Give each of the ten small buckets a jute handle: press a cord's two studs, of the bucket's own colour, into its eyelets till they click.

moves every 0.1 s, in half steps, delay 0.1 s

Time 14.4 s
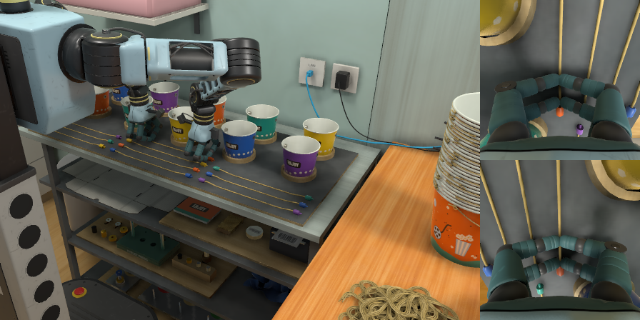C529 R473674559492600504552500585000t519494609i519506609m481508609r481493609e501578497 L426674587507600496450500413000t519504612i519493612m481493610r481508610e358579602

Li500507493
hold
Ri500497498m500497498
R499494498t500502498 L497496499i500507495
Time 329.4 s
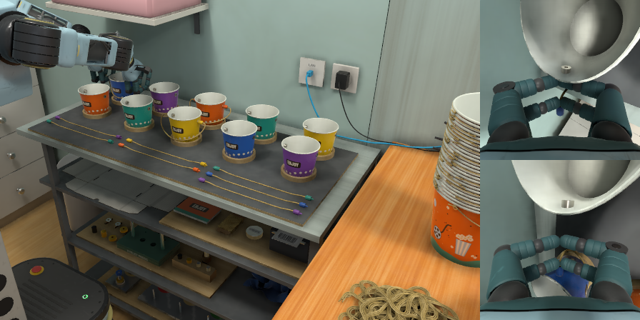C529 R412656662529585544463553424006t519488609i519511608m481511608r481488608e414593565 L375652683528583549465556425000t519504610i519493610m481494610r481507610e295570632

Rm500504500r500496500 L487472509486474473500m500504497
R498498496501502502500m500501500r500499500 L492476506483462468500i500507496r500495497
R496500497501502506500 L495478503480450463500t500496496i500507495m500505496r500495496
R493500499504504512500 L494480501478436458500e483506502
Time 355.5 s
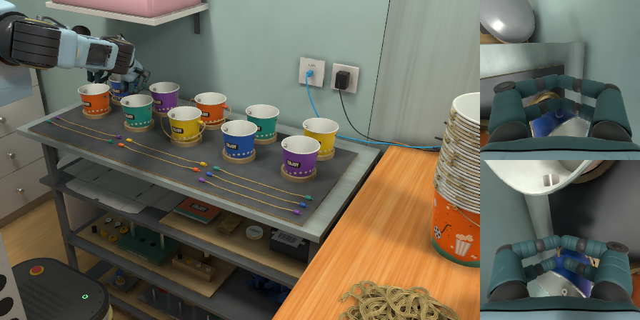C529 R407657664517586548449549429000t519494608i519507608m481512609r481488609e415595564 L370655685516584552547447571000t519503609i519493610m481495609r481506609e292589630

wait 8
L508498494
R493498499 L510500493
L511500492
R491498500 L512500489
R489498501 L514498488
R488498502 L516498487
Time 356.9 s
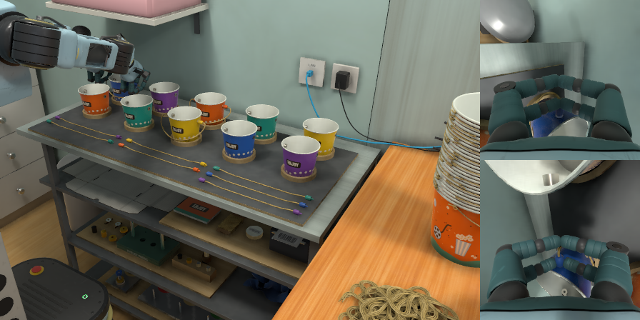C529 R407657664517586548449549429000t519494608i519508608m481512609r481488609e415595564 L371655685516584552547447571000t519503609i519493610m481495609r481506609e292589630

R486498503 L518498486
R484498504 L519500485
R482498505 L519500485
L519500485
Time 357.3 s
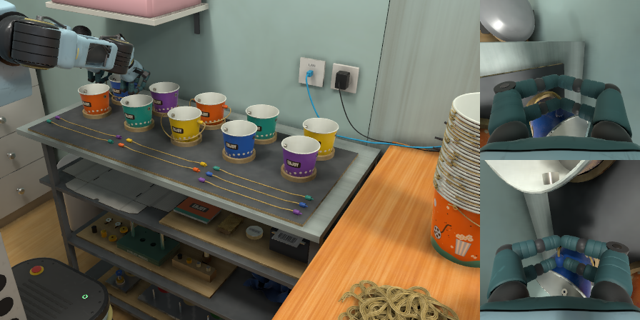C529 R407657664517586548449549429000t519494608i519508608m481512608r481488609e414595564 L371655685516584552547447571000t519503609i519493610m481495609r481506609e293589630

R481498503
hold
L516498487
hold
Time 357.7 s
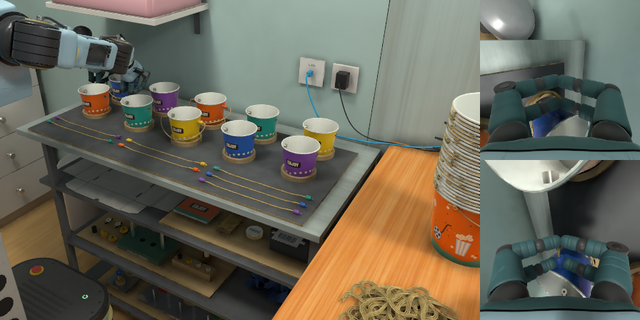C529 R407657664517586548449549429000t519494608i519507608m481511608r481488608e414595564 L372655685516584552547447571000t519503609i519493610m481495609r481506609e293589630

hold
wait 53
R485498501i500499499 L512496489i500515487
R488498502t500497500i500502500m500501500r500501500 L509496491t500496495i500509491m500507493r500493493
R493498499500500500500t500492501i500507501m500503501r500498501 L503496494t500506499i500499497m500497498r500503498
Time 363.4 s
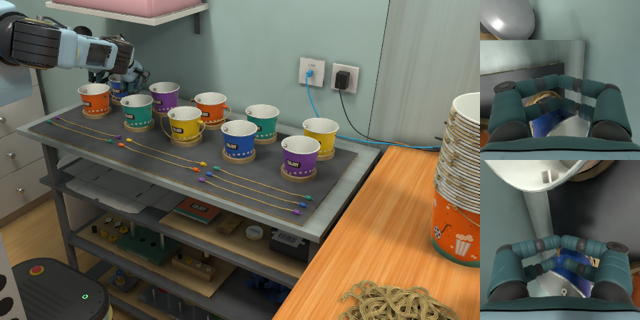C529 R407657664517586548449549429000t519494608i519508608m481511608r481487608e414595564 L372655685516584552547447571000t519503609i519493610m481495609r481506609e293589630

R498498496t500490501i500509501m500505501r500496501 L500496496t500512500i500492499m500490500r500509500
R504494491498502496500t500492500m500506501r500495500 L498494496499500498500i500491500m500490501r500509501
R513490486498502492500r500495501 L493492499500498496500m500491501r500508501
R520476478497502486500t500498500 L490482498496498488500m500496500
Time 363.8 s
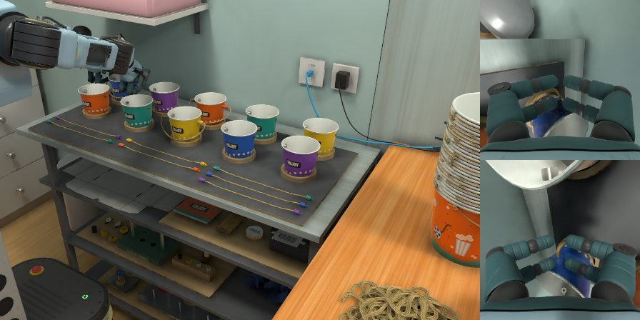C529 R407657664516586548449549429014t519485609i519515609m481515609r481484609e414595564 L372655684517584552547447570009t519513609i519488609m481487609r481513609e293589630

R524462472498502479500m500501500r500499500 L489472492495500482500t500501500m500499500r500501500
R520450465501500477500r500501500 L484462483496500480500m500501500
R512446458507498478500i500499500 L480456474500502479500
R494446438514492479500t500502499i500496498m500496498r500504498 L463452456510508481500r500499500
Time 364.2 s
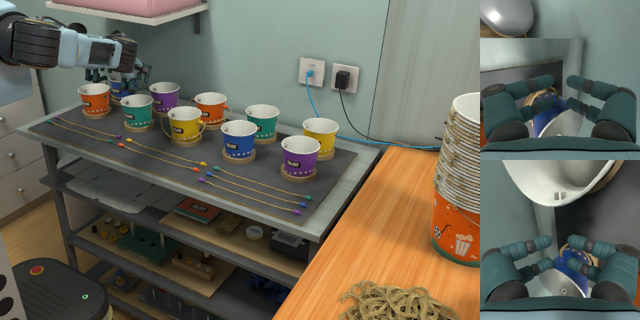C529 R410653661525585547454553429018t519483609i519517609m481518609r481482609e419593562 L370652684523584550543445572015t519515609i519484609m481484609r481517609e287588631

R475446414520486478500t500501500i500499500m500499500r500501500 L447448433520516487500
R459450388513476477500t500503499i500496498m500496498r500504498 L430450410523528497500
R449456373500464478500t500500501i500501501m500500501r500500501e573476446 L419454393522538511500e388468476
R446464363479448473500m500500501 L413462383515554533500
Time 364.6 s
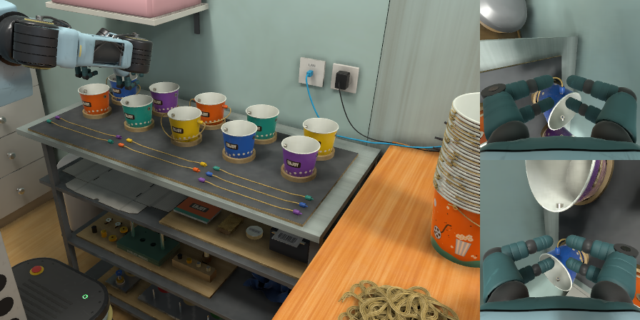C529 R408644650531577556465564432014t519485609i519515609m481516608r481485608e432592555 L364644675533577554543436564015t519516609i519484609m481484609r481516609e272586629

R443472363460432467500t500499500i500502501r500499501 L411470382511568551500
R446480377452422464500 L419480393507578560500
R447488399449416464500 L430490410508584562500
R451498420452414464500 L442498424506586558500
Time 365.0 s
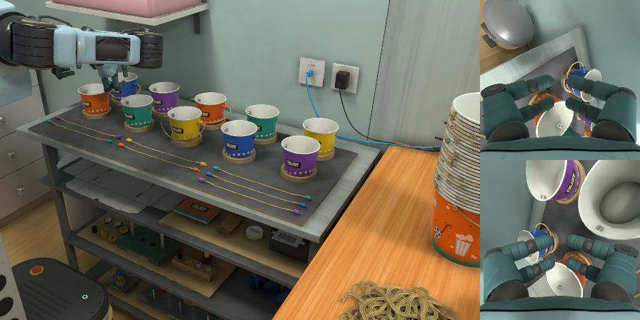C529 R398639627526581553506553416015t519484609i519516609m481516609r481485609e441584548 L349638656533581548577447536015t519516609i519484609m481484609r481516609e254579624

R452504435455412467500 L450504436507588555500
R454510443456410469500 L456510442506590554500
R454512452460408471500 L461514448506592551500
R457516457461406473500 L466518452505594547500e488484495
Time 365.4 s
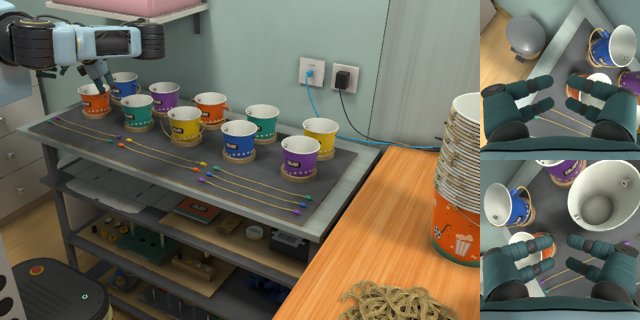C529 R390639616519589543554527420015t519484609i519516609m481516609r481485609e441579549 L341639645528589537596473492015t519516609i519484609m481484609r481516609e250576621

R460518462465406476500 L469520458505596543500
R462522466466404477500 L472522460503596539500
R464524471467402481500 L474524464502598538500
R465528473469396485500e484482517 L473528467499604537500
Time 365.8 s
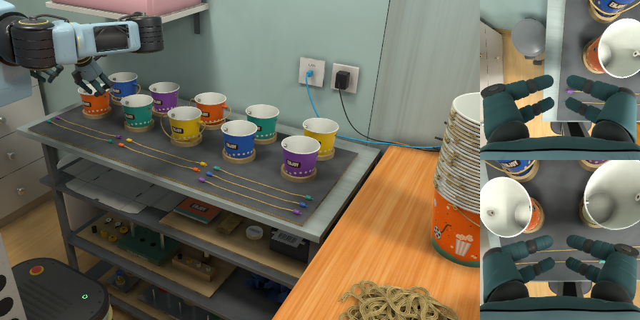C529 R384643610512594532589504455015t519484609i519516609m481516609r481485609e439576551 L336643639523594526583495444015t519516609i519484609m481484609r481516609e248575620

R465532473470390486500e489490513 L472532469498610535500
R467536472472386490500e485496515 L471538470496614531500
R466540470473384492500 L471540470494616528500
R471542470478388496500 L472542472492612523500
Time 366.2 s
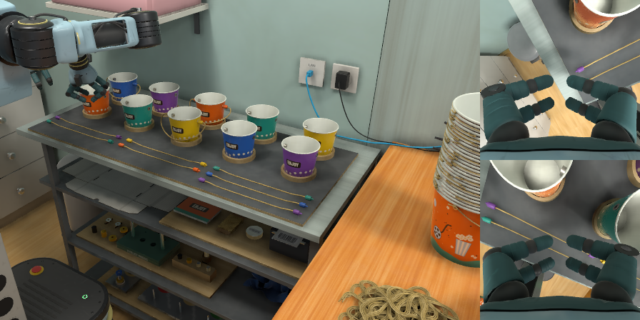C529 R378648606504598521599494513015t519484609i519516609m481516609r481485609e437575554 L331648634517598513537506407015t519516609i519484609m481484609r481516609e248574620

R474540473481396499500 L473540474491606518500
R482538478485410501500 L477538478493590513500
R486534482489426501500 L482534483494574510500
R489532488492442502500 L489532488497558506500
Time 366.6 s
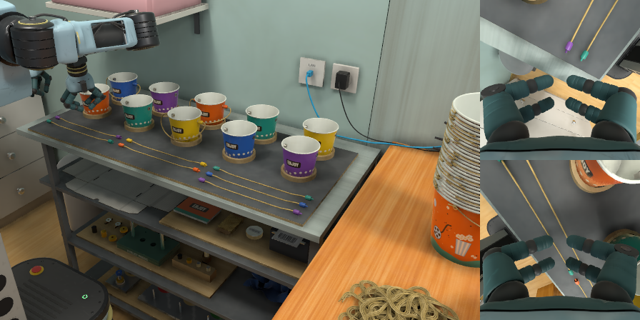C529 R374655602496599510577497563015t519484609i519516609m481516609r481485609e436577555 L327655630511599501482503402015t519516609i519484609m481484609r481516609e249576621

R495530491495454503500 L495530491497546504500
R497528495496464502500 L499528494497536504500
R501526497498470501500 L500524496498530501500
R501522497500478500500 L501520497498522501500
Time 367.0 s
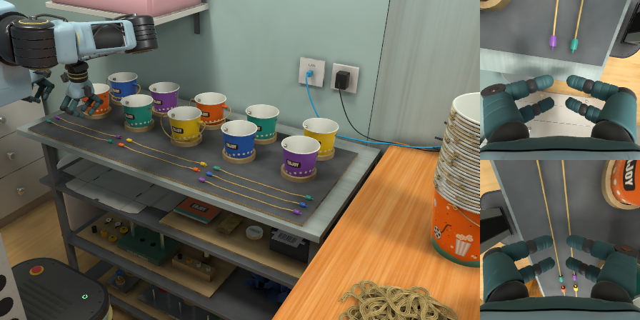C529 R373659601493600505560500580015t519484609i519516609m481516609r481485609e435579555 L325659629508600497459501409015t519516609i519484609m481484609r481516609e250577621

R501516497500484500500 L499516498500516500500
hold
R501504497
hold
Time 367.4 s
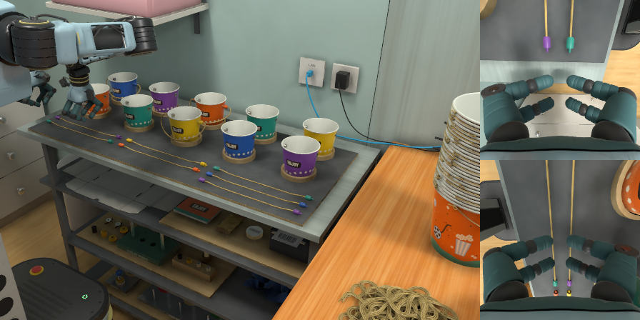C529 R373662601493600504552500586015t519484609i519516609m481516609r481485609e434580556 L325662629508600496450500413015t519516609i519484609m481484609r481516609e251578622

hold
hold
B500499500
B500490500
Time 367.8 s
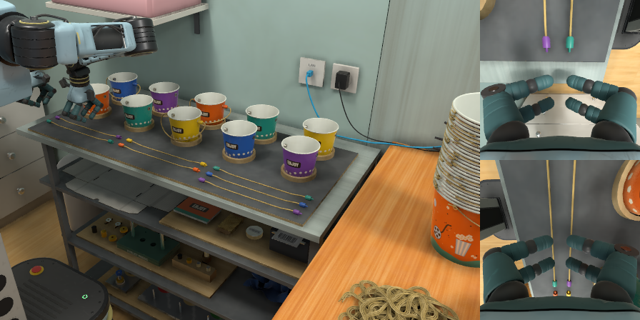C529 R373662601493600504551500586015t519484609i519516609m481516609r481485609e434580556 L325662629508600496450500414015t519516609i519484609m481484609r481516609e251578622

B500475500
B500460499
B500452499
B499453499
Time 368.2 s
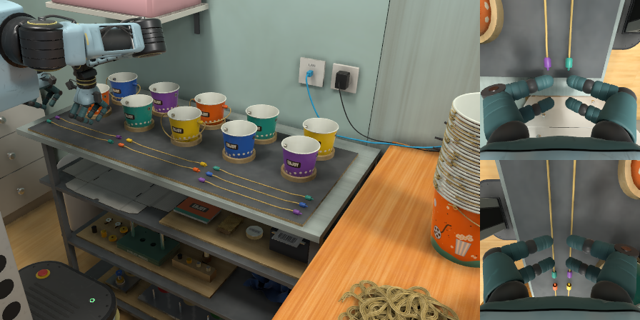C529 R382662595493600504551500586015t519484609i519516609m481516609r481485609e442580551 L335662623508600496450500414015t519516609i519484609m481484609r481516609e259578618

L499500498 B499464500
B500482500
hold
R489500506
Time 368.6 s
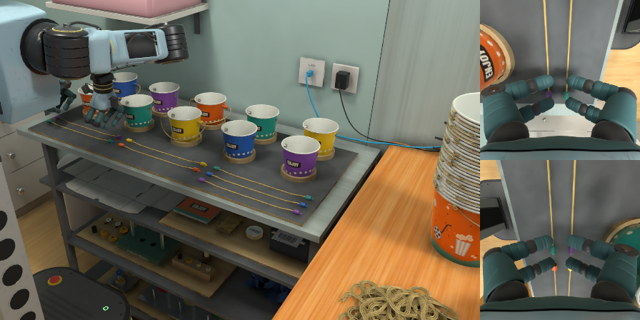C529 R394662588492600505551500586015t519484609i519516609m481516609r481485609e454580544 L347662616507600496449500414015t519516609i519484609m481484609r481516609e272578610

hold
hold
hold
hold
